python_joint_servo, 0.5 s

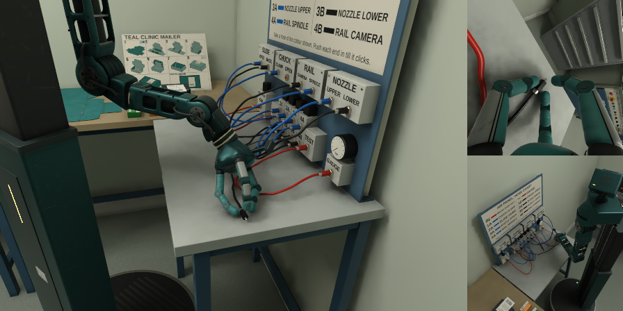R joints 69 -6 88 -5 -41 107, 122 -396 26, -48 -59 -64, -87 30 38, 25, tips 0 -21 152, 18 10 153, -18 11 153. Torso joints 828. Base. Camera -360 -697 444, 73 50 -46, 57 -82 2
arm.servo_j([1.203, -0.100, 1.542, -0.083, -0.707, 1.872])
arm.gripper.move(0.025)
arm.move_thumb(0.000, -0.021, 0.152)
arm.move_index(0.018, 0.010, 0.153)
arm.move_middle(-0.018, 0.011, 0.153)
torso.move(0.828)
base.move(0.000, 0.000, 0.000)

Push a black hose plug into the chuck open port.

arm.servo_j([1.205, -0.092, 1.499, -0.084, -0.673, 1.873])
arm.gripper.move(0.000)
arm.move_thumb(0.000, -0.005, 0.146)
arm.move_index(-0.002, -0.001, 0.143)
arm.move_middle(0.002, -0.001, 0.143)
